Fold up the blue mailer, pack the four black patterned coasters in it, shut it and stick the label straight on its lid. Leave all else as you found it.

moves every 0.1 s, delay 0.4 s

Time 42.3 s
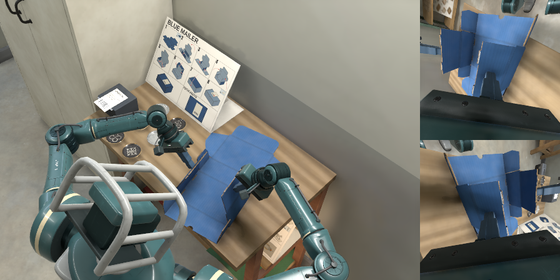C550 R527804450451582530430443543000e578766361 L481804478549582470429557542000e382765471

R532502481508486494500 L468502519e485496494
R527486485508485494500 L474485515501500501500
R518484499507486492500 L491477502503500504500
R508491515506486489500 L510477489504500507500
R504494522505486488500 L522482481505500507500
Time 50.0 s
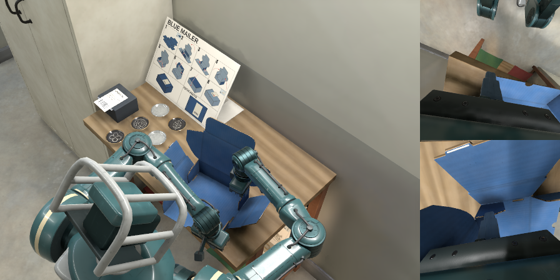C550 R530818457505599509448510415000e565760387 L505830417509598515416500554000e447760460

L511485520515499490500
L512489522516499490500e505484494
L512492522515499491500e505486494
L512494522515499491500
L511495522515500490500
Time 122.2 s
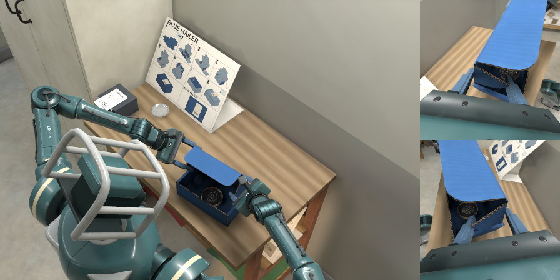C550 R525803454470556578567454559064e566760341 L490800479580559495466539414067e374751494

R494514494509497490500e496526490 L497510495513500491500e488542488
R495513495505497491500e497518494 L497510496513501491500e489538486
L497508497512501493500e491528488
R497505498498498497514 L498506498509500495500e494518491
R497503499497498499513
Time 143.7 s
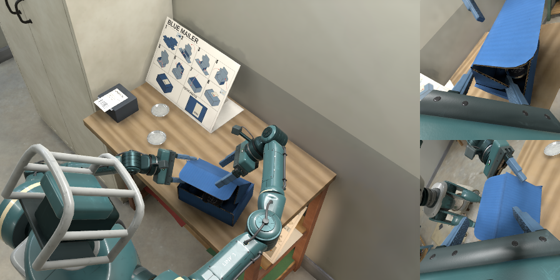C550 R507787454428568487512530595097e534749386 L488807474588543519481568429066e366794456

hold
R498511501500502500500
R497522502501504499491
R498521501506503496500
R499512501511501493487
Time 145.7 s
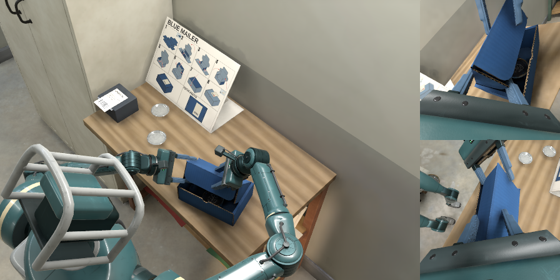C550 R506799458447582524517482597052e547751371 L488807474588543519482569430065e365794456

hold
L498500501
L490496499
R500502500501500499500 L481491496
R499507498506500496500 L472487494
R497512496511499493500 L468485495
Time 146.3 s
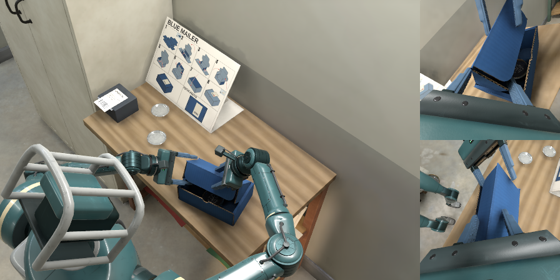C550 R506799458447581524517482597052e547751371 L488807474588543519482568429077e366794456

R496515494513499492500 L473487500
R496516493513500492497 L480491507e477477502
R496515494510500494508 L483492511e481477502
R496513495506500496490 L483492511
R498508497503500498500 L486494508
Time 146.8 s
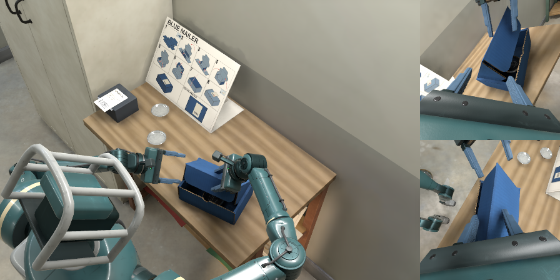C550 R505802457453582533514470594052e550752365 L475801472588543519482568429077e351786455

R499503499501499500490 L490495506
R500502500499499500508 L494497504
R500501501499500500500
R500500501
hold
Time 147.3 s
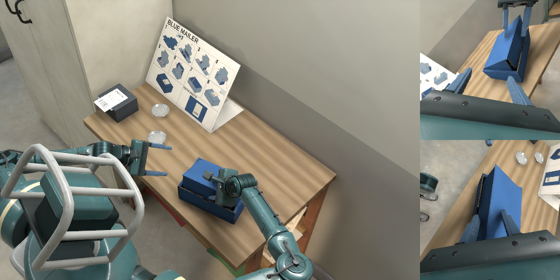C550 R503808454460580545512455589043e552754360 L466797476588543519482568429077e344777455

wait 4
R501500501
hold
hold
hold
R500503498497498502519 L499500500504503501460
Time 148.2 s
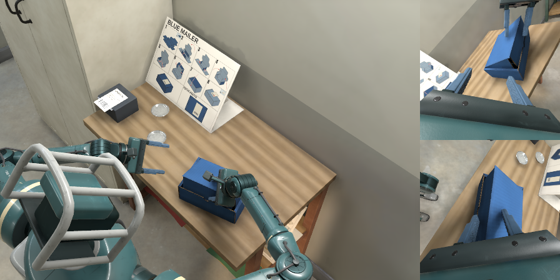C550 R503809454460580545511456589051e551754360 L465796477588543519482568429077e342775455

R501507495493496504527 L497500500508507503460
R499510492490497506500 L496500501510509506460
R497513490487499507518 L496501502512511507466
R497513492487500506500 L495501502513512507500
R497513494489500505500 L494500502513512507500
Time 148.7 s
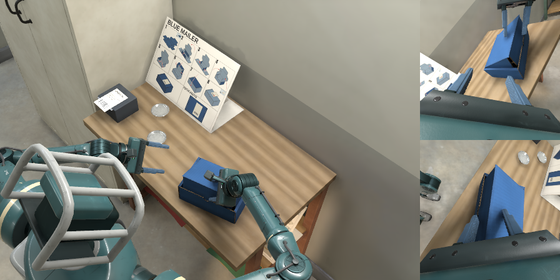C550 R504810454456581539510461591062e551755361 L464796477588544517477572434064e342773455

R498513496494500503500 L494500501513512507500
R499513498 L495501501513511507500
R500512500 L495500502513511507500
R500510500 L495500502513512507500
Re499500503 L494500502513512507500
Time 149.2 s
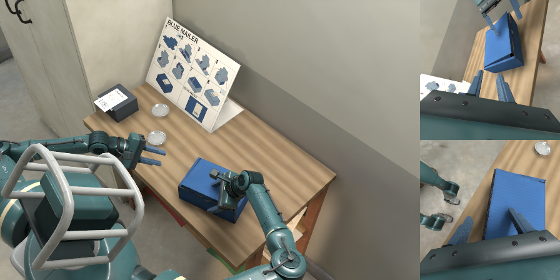C550 R503816450448582524512480597080e549758364 L462796478585552510457579457030e341768457

R500504500 L494501503513511507500
R501493499 L495501503513511507500
R501481499 L495501502512511507500
R501482501 L497500501508507504500e502505500
Le503515497
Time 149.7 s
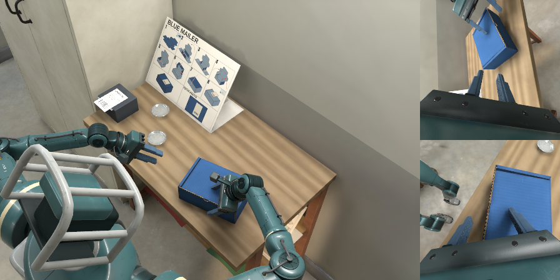C550 R502819450447581524512479597080e549760364 L458796479579562506439579493030e342765458

R500499500 Le504520496
Le505521495
L500500500e506523494
Le508525493
Le510527492
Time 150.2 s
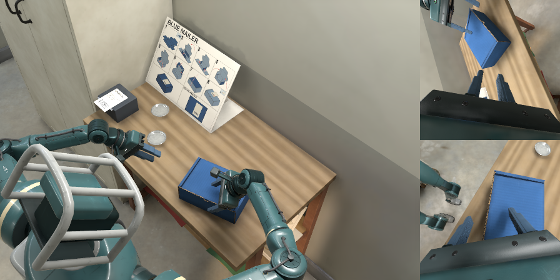C550 R503813450447582523512480597080e549757364 L457796479575566505434575509030e344770458

Le512528491
Le514529490
Le517530489
L500501500e520530488
R500500500500500500460 Le522528487
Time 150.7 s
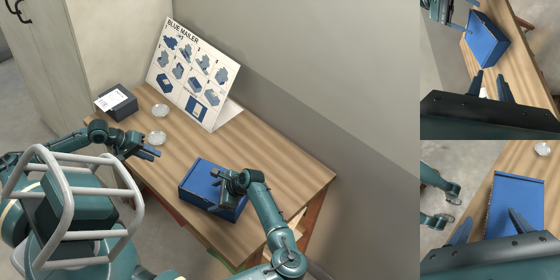C550 R503813450447582523512480597080e549757364 L457796479575566505434575509030e347781455

R506495499501497498460 L498500501503502502500e517517493
R515487498503493493460 L496500502509507505500
R523484498504490490460 L495500502513511507500
R527487497504489489466e503484496 L494500503513512507500
R530491497505488488500 L494500503513512507500
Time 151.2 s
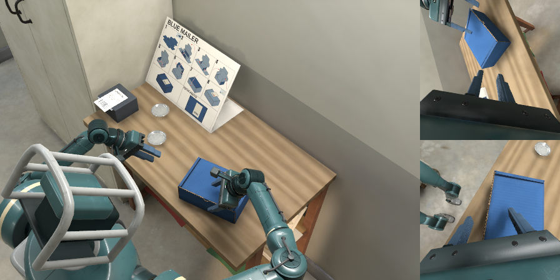C550 R504812449448582523510479597069e549756364 L456796480575566505434574511030e358799448

R530492497505487487500 L494500503513512507500
R530491497505488488500 L494500503513511507500
R530492497505488488500 L494500503513511507500
R530492497505487488500 L494499503514512507500
R530491497505487488500 L494500503513512507500
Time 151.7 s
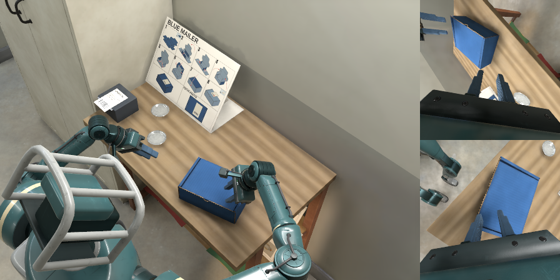C550 R519806448462590521483471594026e551749362 L453796481567574507431558543030e357794453

R530491497505488487500 L494500503513511507500
R530491498505488487500 L494500503513511507500
R530492498505488488500e502490494 L494500503513511507500
R530492498505488488500 L495500504513511507500
R528491497505489488500 L495500504513512507500
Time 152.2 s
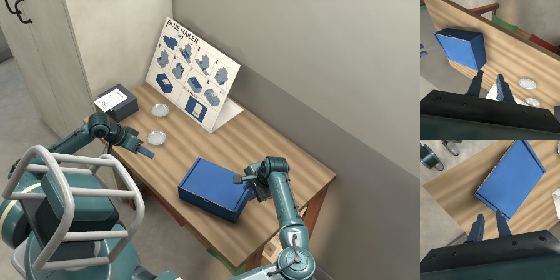C550 R534802447476594522457469585026e552747360 L450797483559580512436537568030e356789455

R526491498505489489500 L495500504513512507500
R520493499503491492500 L494500504513511507500
R515496499502494494500 L494499504513511507500
R508498500 L494500504513512507500
R503499500501499499500 L494500506514511507500
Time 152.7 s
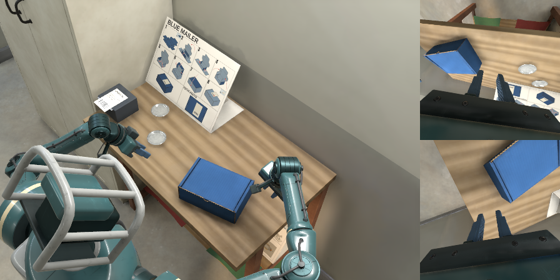C550 R552796445493596529431475567026e554742354 L447797485551584521453507588030e354784458

L486501513514510506500
L473502523515510504500
L466504530516509503500
L465505532517509502500
L466505532516509502500
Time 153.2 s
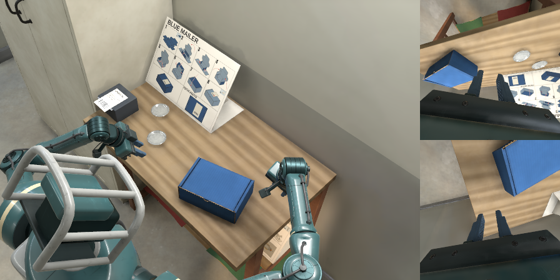C550 R556795445496595531425477563026e554742353 L442797489545583532474478594030e349780458

L466505532516508502500
L467505533517508502500
L468505532517509502500
L468505531516510502500
L467504531516509502500
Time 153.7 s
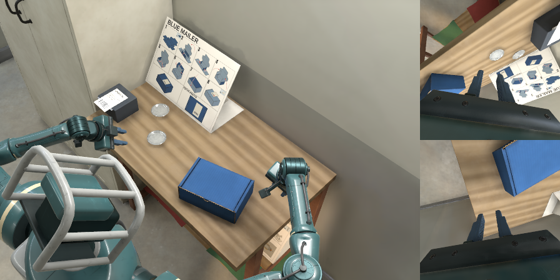C550 R556795445496595531426477563026e554742353 L423799506549573548491449586030e328759448

L466504532517509502500
L467504532517509502500
L467505531516509503500
L468505531516509503500
L468505531517508502500
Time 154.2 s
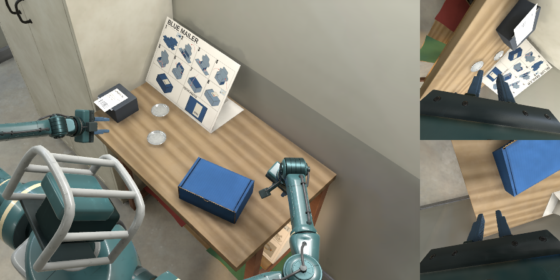C550 R556795445496595531426477563026e554742353 L404802524556558560508424565030e326735445

L468505531517508502500
L473509529516507500500
L481516525515505497500
L493522521514503494500
L506524518511501492500
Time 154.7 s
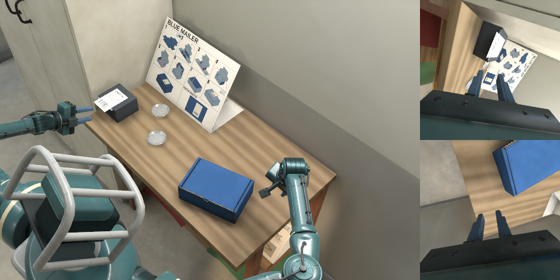C550 R556795445496595531426477563026e554742353 L386805541564540565521409535030e326743446

L514520515507500493500
L515511513
L510504509
L504500504
L501500501
